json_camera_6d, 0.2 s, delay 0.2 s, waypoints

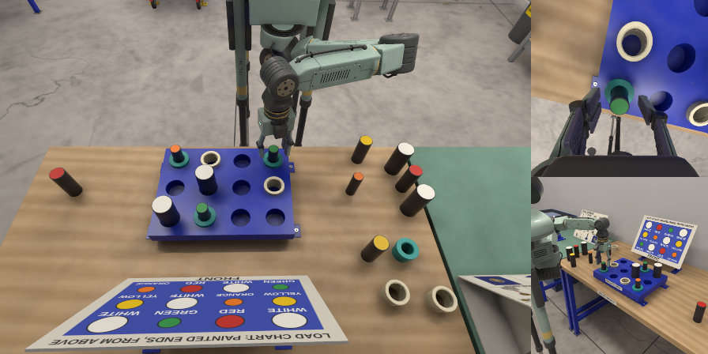R 24 -80 828, -2 55 84, -96 22 -17, 61. Base. Camera 770, 3 -54 -84
{"arm": {"position": [0.024, -0.080, 0.828], "rotation": [0.283, 0.806, -0.520, -0.959, 0.224, -0.174], "gripper": 0.061}, "base": [0.000, 0.000, 0.000]}

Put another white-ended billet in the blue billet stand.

{"arm": {"position": [0.065, -0.101, 0.795], "rotation": [0.275, 0.808, -0.521, -0.961, 0.215, -0.174], "gripper": 0.066}, "base": [0.000, 0.000, 0.000]}
